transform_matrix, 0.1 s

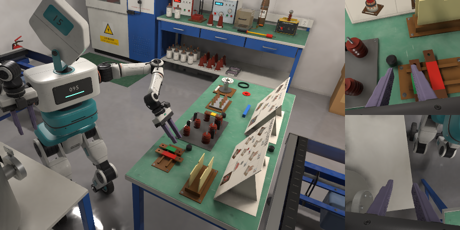R 278 -277 269, 0 0 -100, 0 100 0, 44. L 558 344 56, 63 19 -75, 29 -96 0, 41. Base. Camera 1273 -476 938, -56 61 -56, 71 71 6
right matrix: -1.000 0.002 0.001 0.278 0.002 1.000 0.002 -0.277 -0.001 0.002 -1.000 0.269; gripper: 0.044
left matrix: 0.723 0.285 0.629 0.558 0.216 -0.958 0.187 0.344 0.656 0.001 -0.755 0.056; gripper: 0.041
base: 0.000 0.000 0.000

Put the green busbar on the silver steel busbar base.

right matrix: -1.000 0.001 0.001 0.278 0.001 1.000 0.003 -0.277 -0.001 0.003 -1.000 0.269
left matrix: 0.717 0.277 0.639 0.561 0.208 -0.961 0.183 0.313 0.665 0.002 -0.747 0.048
